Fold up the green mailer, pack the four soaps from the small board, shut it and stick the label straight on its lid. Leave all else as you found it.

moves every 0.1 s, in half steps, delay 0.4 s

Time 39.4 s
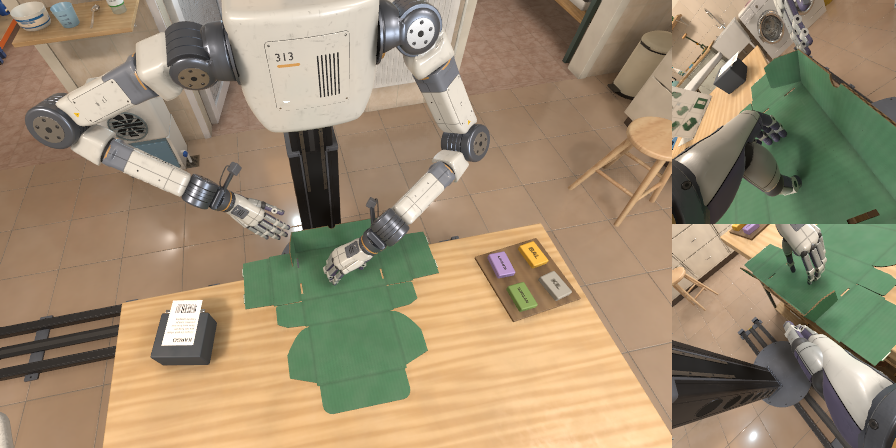C555 R449720427524565572566543439029t555604574i527643597m504654602r483645597l461622587e352636420 L503735378500600499598500518064t514494624i521416625m504415624r488414622l473411609e584676438

R502484470
R503492480
R503496482
R503498490
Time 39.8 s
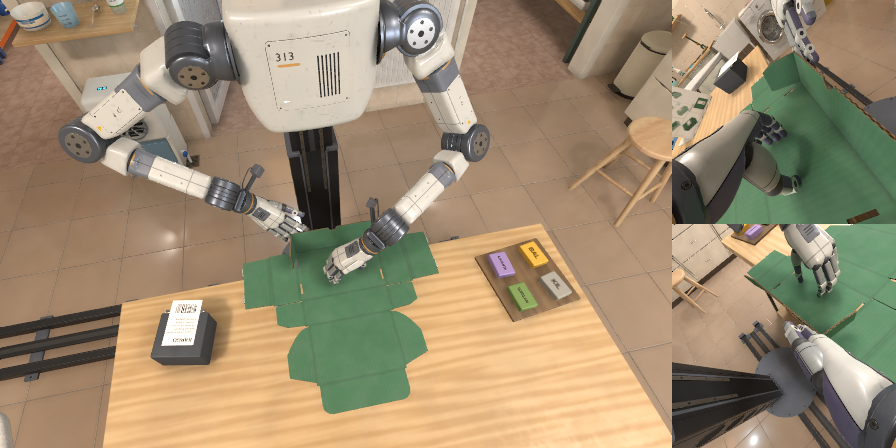C555 R459719421523566572566543439029t555604574i527643597m504653602r483645597l461622587e357646420 L503735378500600499598500518064t514494624i521415625m504415624r488414622l473411609e583676438

R501500496
R499504512
R491510526
R459510532
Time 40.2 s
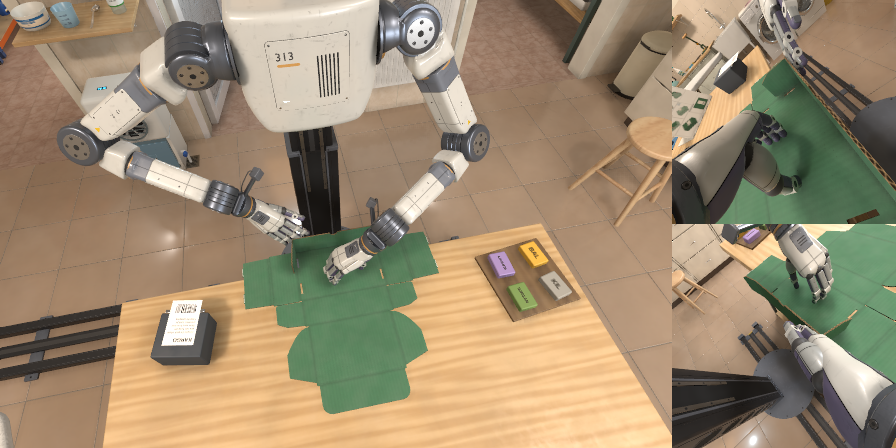C555 R459717418523566572566544439029t555604574i527643597m504653602r482644598l460622587e357646418 L503735378500600499598500518064t514494624i521415625m504415624r488414622l473411609e584676438

R422504525
R401498507
R401496487
R413496456
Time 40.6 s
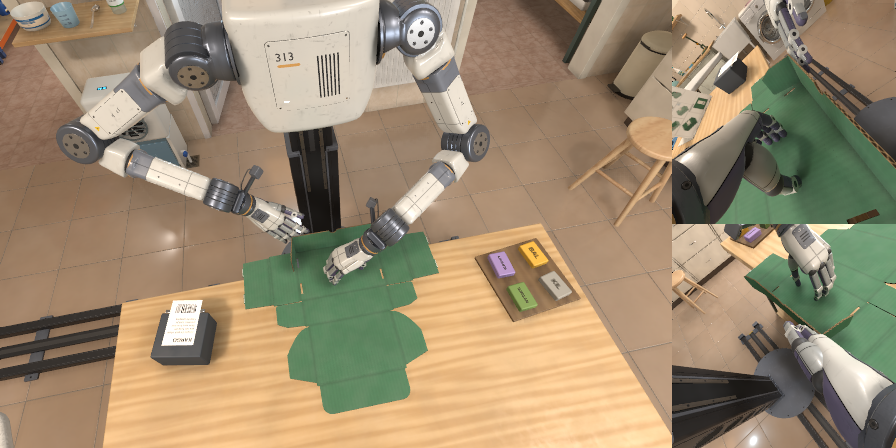C555 R456719422524566572566543439029t555604574i527643597m504654602r483645597l460622587e355643420 L503735379500600499598500518064t514494624i521415625m504415624r488414622l473411609e583676438

R427494437
R453494449
R481498476
hold
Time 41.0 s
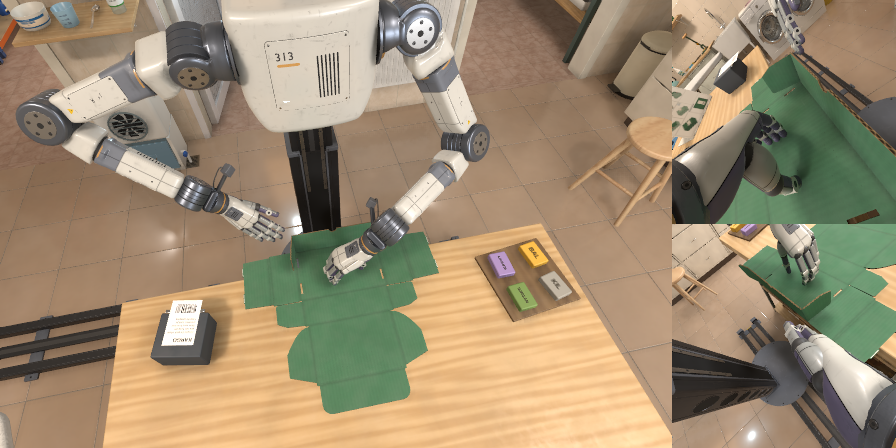C555 R437718420524566571566543438029t555604574i527643597m504654602r483645597l460622587e348623414 L503735378500600499598500518064t514494624i521416625m504415624r488414622l473411609e584676438

hold
R493506485483484503500 L513478499506492502500
R483512473465466507500 L525442493512482504500
R478516466456458510500 L540434480521468508500
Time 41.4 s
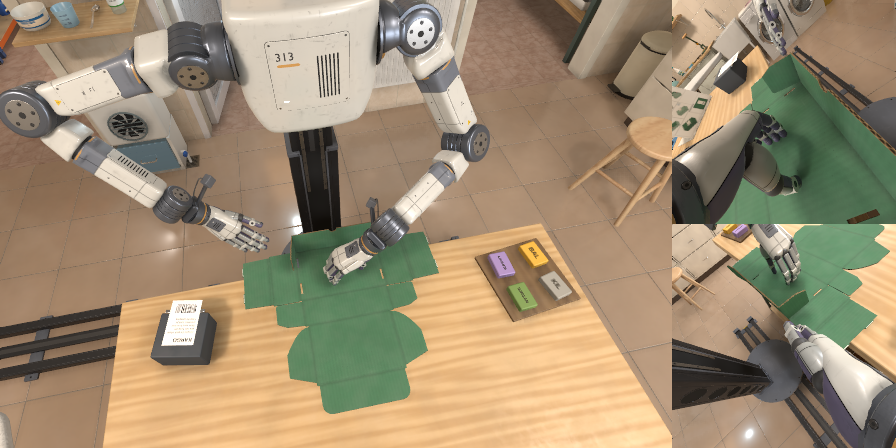C555 R431717414524566572566543439029t555604574i527643597m504654602r483645597l460622586e348618412 L503735378500600499598500518064t514494624i521416625m504415624r488414622l473411609e584676438

R476516468456458510500l500501499 L552458476529458511500
R475518469456458510500 L559476474533450512500e517488517
R475518469456458510500l500501498 L560482472533450512500
R475520469456456510500l499502497 L560484472533450512500
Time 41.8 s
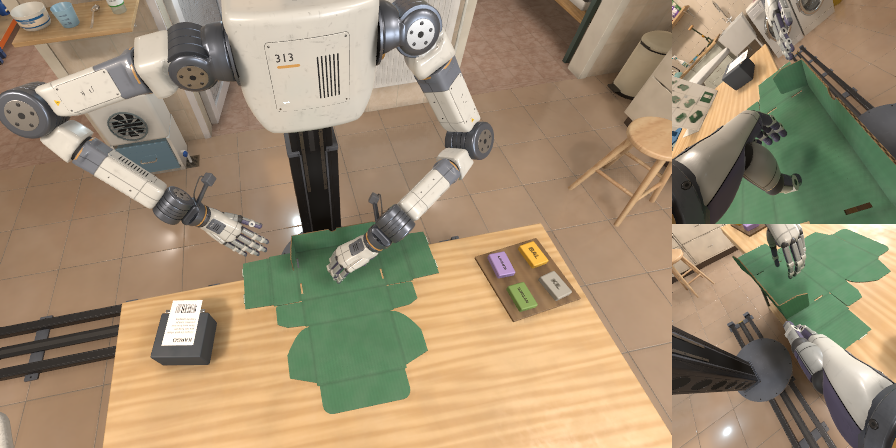C555 R428720409509579560576534444029t555604574i527643597m504654602r483645597l460622586e348618412 L508727377497600507595501530062t515492624i521415625m504414625r488414622l473411609e587674439

R475522469456456510500l499501498 L561482470532450511500
R477536473460460508500 L562482473532450511500
R479548477465466507500l500501499 L563484474533450512500
R487536488478478503500l500502498 L561484475533450512500
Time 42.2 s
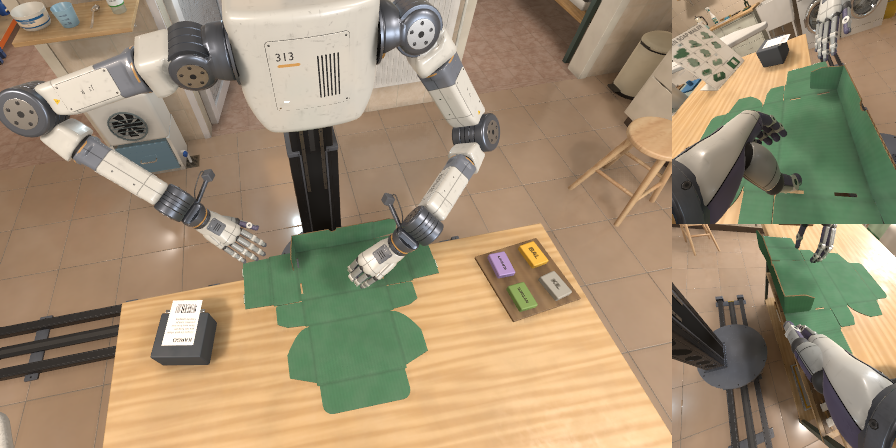C555 R422724401489594532588524460029t555604574i527643597m504654602r483645597l460622586e348618412 L519722373482595526579499561062t515492624i521415625m504414625r488414622l473411609e591671442

R494516495l500502497 L561484475533452512500
L561484475532452511500
Rl500501498 L562484476533450509500
Rl500501499 L562484476535450510500
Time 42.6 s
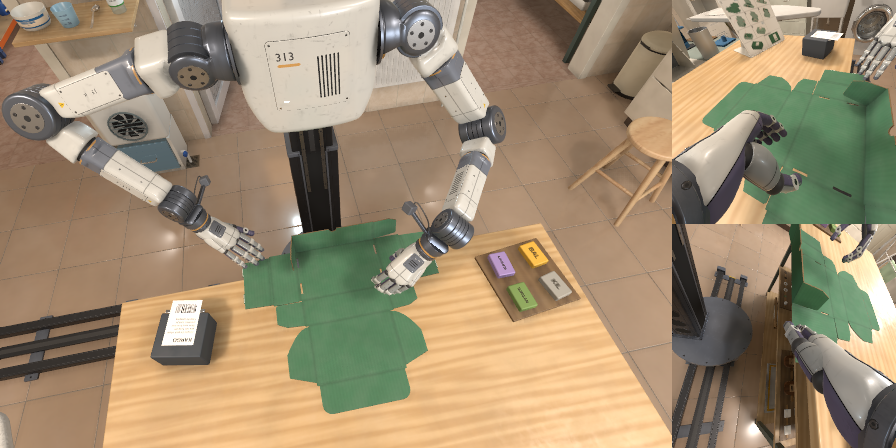C555 R418732396480598506595521477029t555604574i527643597m504654602r483645597l460623586e348622414 L531718368462585537554487583062t515492624i521415625m504414625r488414622l473411609e595668445

Rl500502498 L561484478533450512500
L554490477532452511500
R500502500l499502498 L545496476532452511500
R500512500 L530504472532452511500
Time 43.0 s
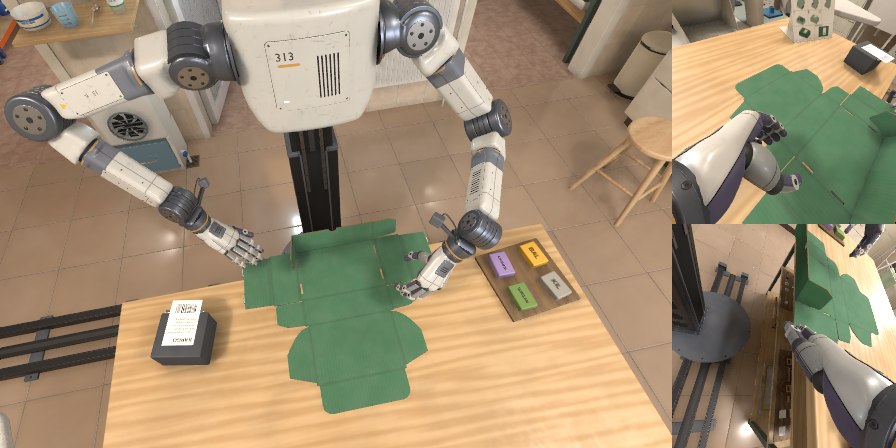C555 R417732396480598505595520477029t555604574i527643597m504654602r483645597l460622586e348622414 L543714363442571539524469592062t515492624i521415625m504414625r488414622l473411609e598666446

R500522500499500502500 L521510471533450512500
R500524497496496502500 L514514471533450512500
R496520495490492503500 L511516471532450511500
R498516493489488502500 L511516471532450511500
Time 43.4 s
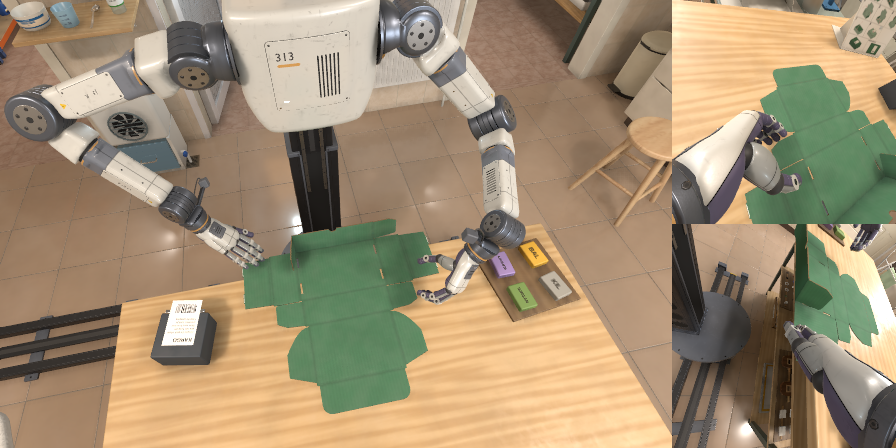C555 R417733396480598505595520477029t555604574i527643597m504654602r483645597l460624585e348622414 L552712358424558530496450586062t515492624i521415625m504414625r488414622l473411609e599665446

R498514493490488503500m500499501 L511516471532450511500
R496514492489488505500 L511516471533450512500
R496512492489488505500 L511514471533452512500
R498510493489488505500 L510514473533450512500
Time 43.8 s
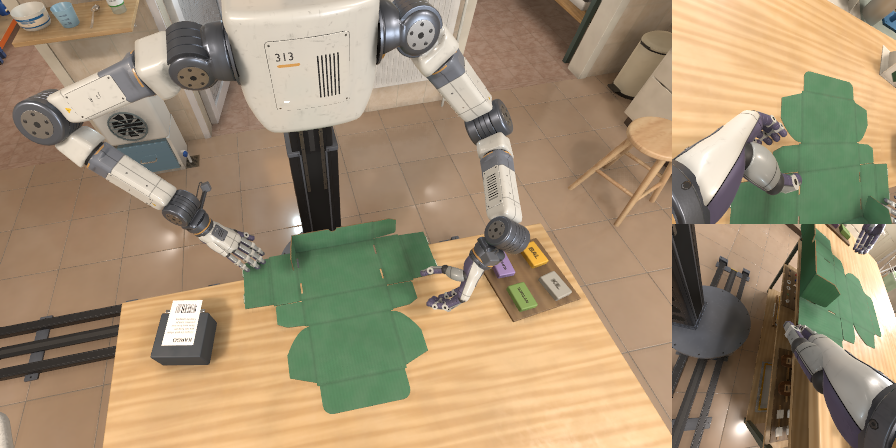C555 R417737395479598499596520481030t555604574i527643597m504654601r483645597l460624585e349626415 L554715351412545513474430567062t515492624i521415625m504414625r488414622l473411609e597667445

R499508492489490505500m501498502 L509512474530454510500
R499506494495492504500 L505508484520470507500
Rm501498503
L501502498
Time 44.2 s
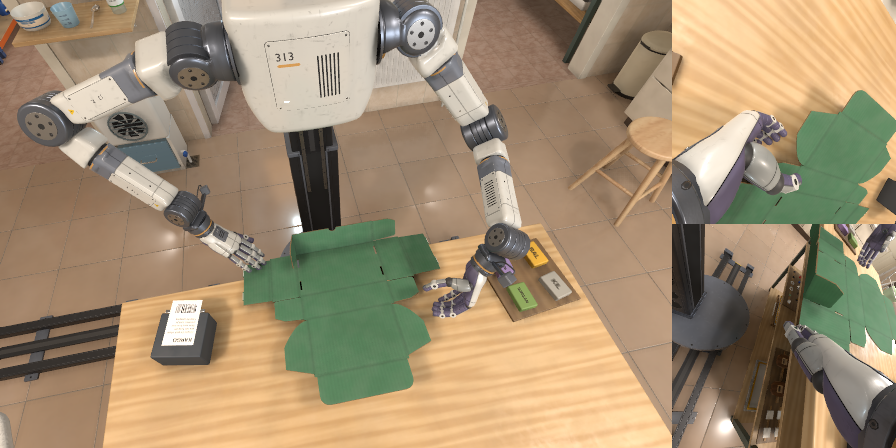C555 R416739393478597489597521487030t555604574i527643597m504654601r483645597l460624585e350628416 L557717345408537490462415537062t515492624i521415625m504414625r488414622l473411609e594669442

hold
R500502500499500502500m501499501
hold
hold
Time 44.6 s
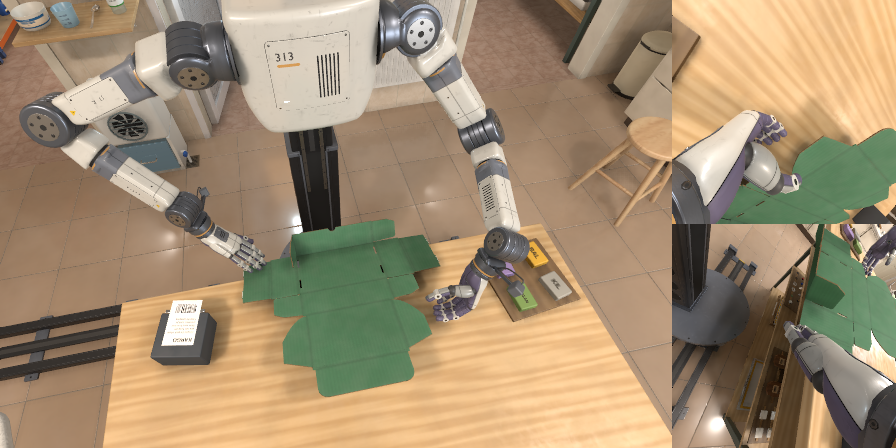C555 R416739392478596486597521490029t555604574i527643597m504654601r483645597l460624585e350628416 L557718342408535481461411524062t515492624i521415625m504414625r488414622l473411609e593670441

Rm502498502
L485502497500504503500t500494500i500506500m500505500r500505500l500506500
Rm501497503 L457504488504512508500
L431506482506518512500t500495500i500506500m500505500r500505500l500505500
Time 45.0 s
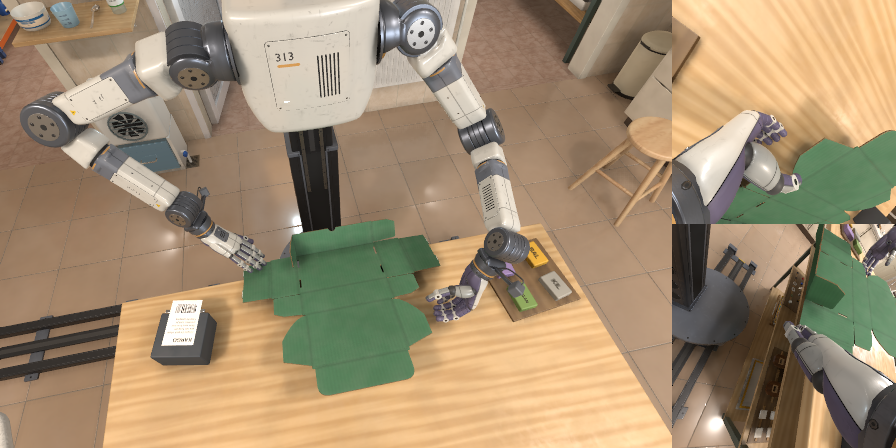C555 R416740392478596485597521490030t555604574i527643597m504654601r483645597l460624585e350628417 L557718342408535481461411524062t515492624i521415625m504414625r488414622l473411609e593670441

L422508478505520514500t500499500i500501500m500500501r500504500l500503500
R497502500m501498502 L423508481505522514500t500493500i500504500m500502500
L424508482504524515500t500498500i500501500m500503500
L441504486501518513500t500493499i500504500
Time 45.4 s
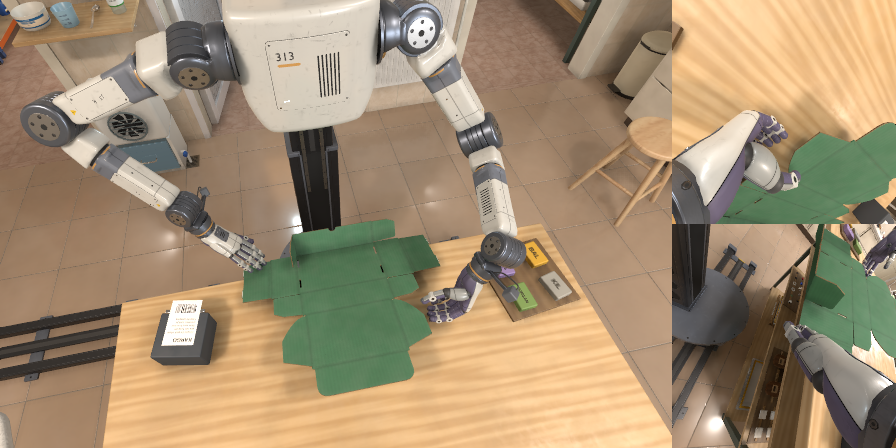C555 R417739392478596485597521490029t555604574i527643597m505653602r483645597l460624585e350629417 L550719340406531488467409525051t515486624i521421625m504419625r488419622l473418609e589671435

Rm501497503 L468502494t500502500i500499500
hold
Rm500497504
Rm500498503
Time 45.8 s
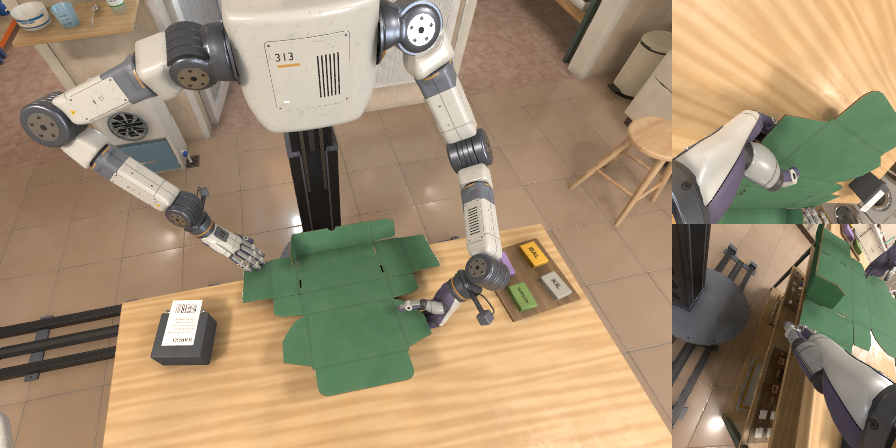C555 R416740392478596486597521490029t555604574i527643597m505654601r483645597l460624585e350628417 L535720337402521503480406527044t515482624i521423625m504422625r488421622l473420609e582673425

Rm500497504 Lt500495500i500504500m500505500r500505500l500505500
Lt500495500
Rm500497503 Li500504500m500505500r500505500l500505500
Lt500497500i500504500m500505500r500505500l500505500
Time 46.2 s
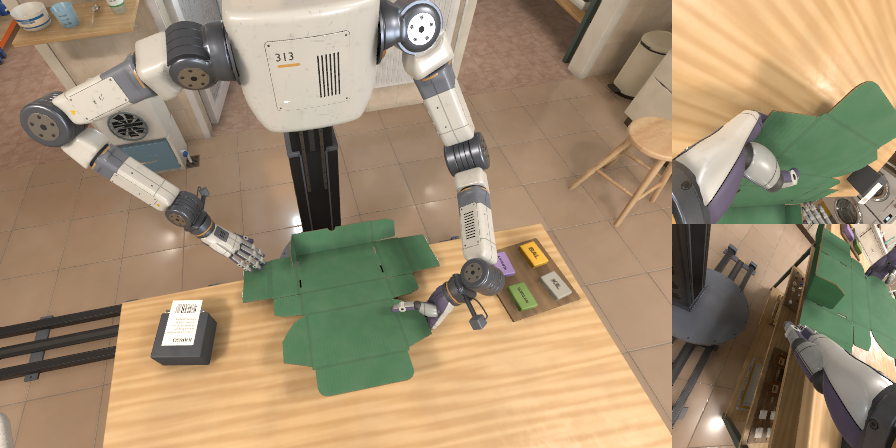C555 R416739392478596485597521490029t555604574i527643597m505653602r483645597l460624585e350628417 L534720337402521504481406527047t515484624i521422625m504422625r488421622l473420609e581674425

Lt500497500m500505500r500505500l500505500
Rm500498502 Lt500497500i500504500m500505500r500505500l500505500
Lt500496500i500503500m500505500r500505500l500505500
Lt500496500i500503500m500505500r500505500l500505500
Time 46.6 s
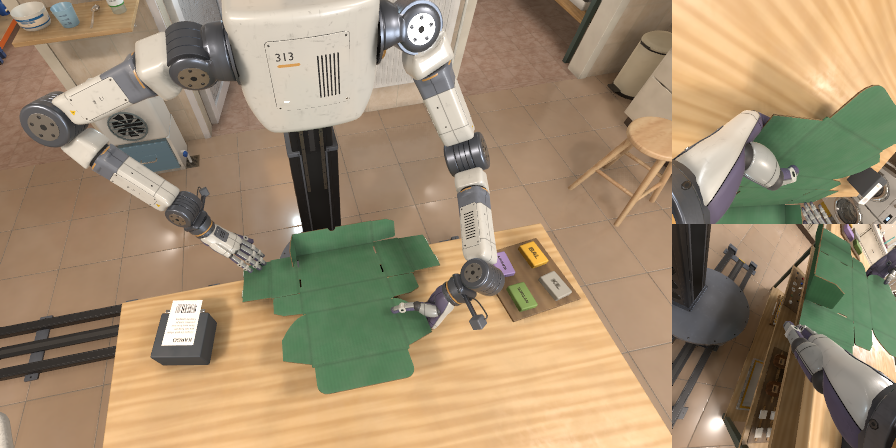C555 R416740392478596485597521490029t555604574i527643597m505653602r483645597l460624585e350628417 L534720337402521504481406527036t515479624i521427625m504429625r488428622l473426609e581674425

Lt500496500i500503500m500505500r500505500l500505500
Rm499498503 Lt500496500i500503500m500505500r500505500l500505500
Lt500496500i500503500m500505500r500506500l500505500
Lt500496500i500503500m500505500r500506500l500505500
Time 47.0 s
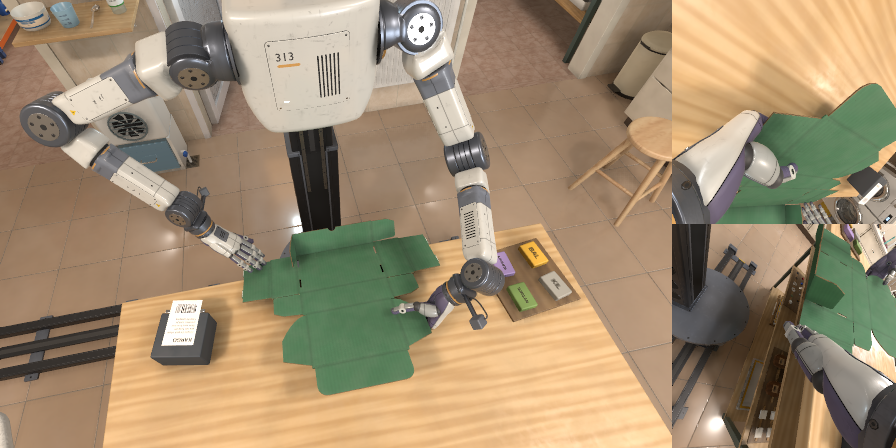C555 R416740392478596485597521490029t555604574i527643597m505653602r483645597l460624585e350628417 L534720337402521504481406527026t515475624i521431625m504435625r488434622l473433609e581674425

Rm500499501 Lt500496500i500503500m500505500r500506500l500505500
Lt500496500i500503500m500505500r500506500l500505500
Lt500496500i500503500m500505500r500506500l500505500
Lt500496500i500503500m500505500l500505500
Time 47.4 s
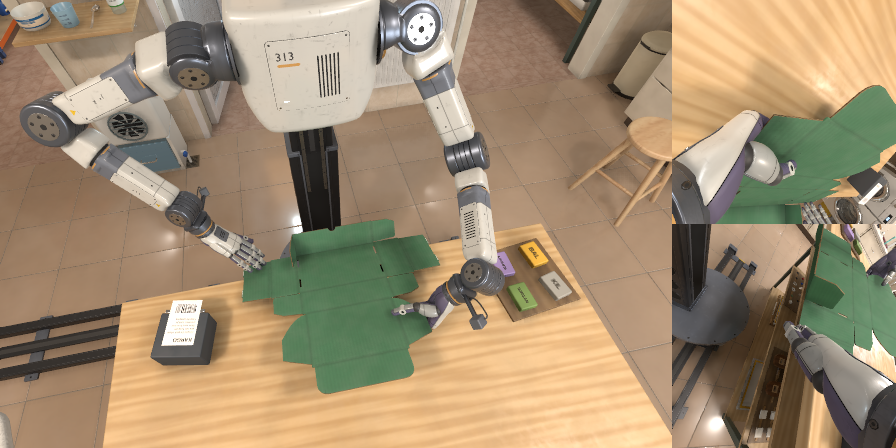C555 R416740392478596485597521490029t555604574i527643597m504653602r483645597l460624585e350628417 L534720337402521504481406527017t515470624i521435625m504442625r488441622l472439609e581674425

Rm500498502 Lt500495500i500499500
Lt500499499i500499500m500500499r500501499l500501500
Lt501486495i500506498m500503498
Lt503474489i500513496m501507496r500502499
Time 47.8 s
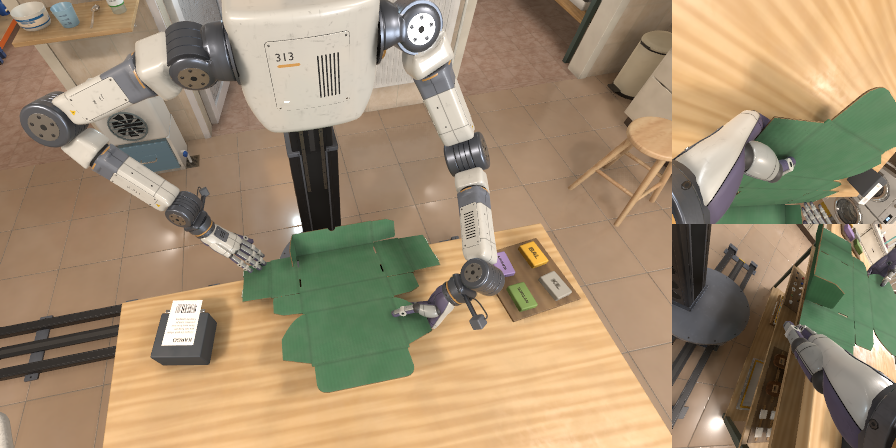C555 R416740392477596486597521490029t555604574i527643597m504653602r483645597l460624585e350628417 L534720337402521504481406527007t515466624i521439625m504448626r488448622l472446609e581674425

Rm499499501 Lt504467484i499517494m501510495r501505498l501501499
L501500498t504472485i499511495m501512493r501506497
Lt503472485i499511495m500514492r501507497l501502500
Lt503472486m500514493l500501500
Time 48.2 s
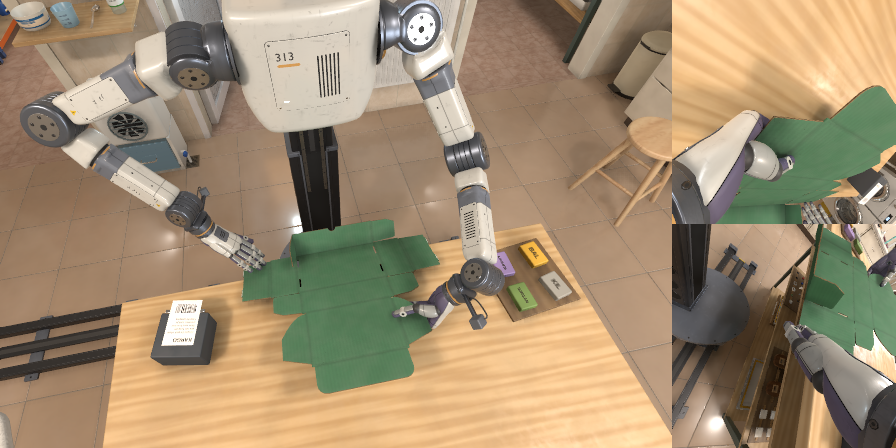C555 R416740392477596486597521490029t555604574i527643597m505653602r483645597l460624585e350628417 L534720337402521504481406527000t516460623i521445623m504448625r487448622l472446609e581674425

hold
Ll500501500
Rm500498502 Lm497514492
hold
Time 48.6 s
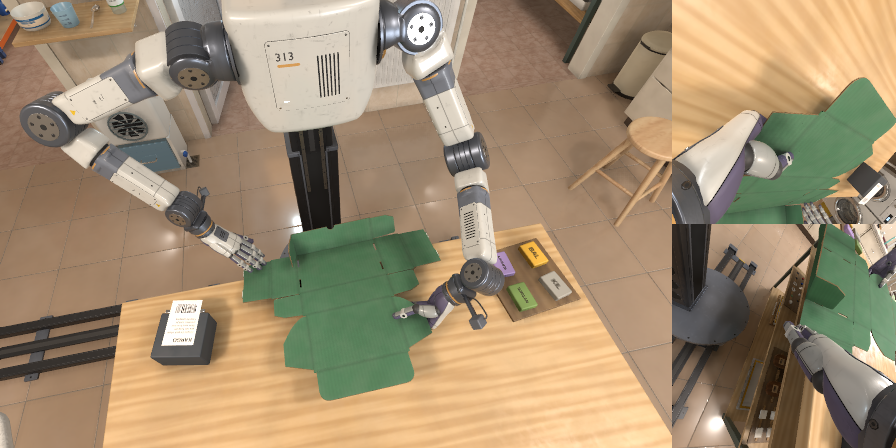C555 R416740392478596485597521490029t555604574i527643597m504654601r483645597l460624585e350628417 L534720337402521504481406527000t517459623i520447623m508448625r487450621l473448609e581674425

hold
hold
Rm500498503
hold
hold
